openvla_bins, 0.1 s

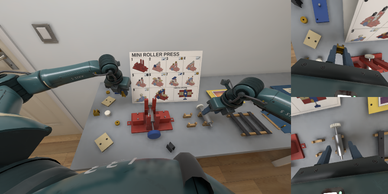R 323 74 527, -4 48 87, 99 -8 9, 54. L -120 -23 581, 9 46 88, 97 15 -18, 20. Base. Camera 497, 0 -72 -70

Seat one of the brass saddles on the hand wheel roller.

128 128 128 128 128 128 126 139 119 114 125 153 151 0 128 128 128
